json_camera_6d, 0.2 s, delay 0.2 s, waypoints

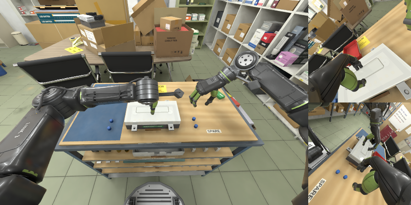R 221 4 516, 0 69 72, -100 2 -3, 42, tips 15 18 124, 24 75 125, 7 76 125, -10 41 66, -21 40 59. L -8 29 532, 0 70 72, 3 72 -70, 34, tips 15 -22 124, 24 -71 125, 6 -72 125, -10 -40 62, -21 -40 56. Base. Head 0 46. Camera 499, 0 -69 -72
{"right": {"position": [0.221, 0.004, 0.516], "rotation": [0.037, 0.719, -0.694, -0.999, 0.024, -0.028], "gripper": 0.042, "thumb": [0.015, 0.018, 0.124], "index": [0.024, 0.075, 0.125], "middle": [0.007, 0.076, 0.125], "ring": [-0.010, 0.041, 0.066], "little": [-0.021, 0.040, 0.059]}, "left": {"position": [-0.008, 0.029, 0.532], "rotation": [1.000, -0.023, 0.018, 0.029, 0.717, -0.697], "gripper": 0.034, "thumb": [0.015, -0.022, 0.124], "index": [0.024, -0.071, 0.125], "middle": [0.006, -0.072, 0.125], "ring": [-0.010, -0.040, 0.062], "little": [-0.021, -0.040, 0.056]}, "base": [0.000, 0.000, 0.000], "head": [-0.002, 0.803]}

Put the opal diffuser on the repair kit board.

{"right": {"position": [0.221, 0.004, 0.516], "rotation": [0.041, 0.719, -0.693, -0.999, 0.029, -0.029], "gripper": 0.042, "thumb": [0.015, 0.018, 0.124], "index": [0.024, 0.075, 0.125], "middle": [0.007, 0.076, 0.125], "ring": [-0.010, 0.041, 0.065], "little": [-0.021, 0.040, 0.059]}, "left": {"position": [-0.009, 0.028, 0.533], "rotation": [1.000, -0.018, 0.012, 0.021, 0.714, -0.700], "gripper": 0.020, "thumb": [0.018, -0.052, 0.114], "index": [0.022, -0.057, 0.121], "middle": [0.005, -0.057, 0.120], "ring": [-0.010, -0.040, 0.058], "little": [-0.021, -0.040, 0.053]}, "base": [0.000, 0.000, 0.000], "head": [-0.002, 0.803]}
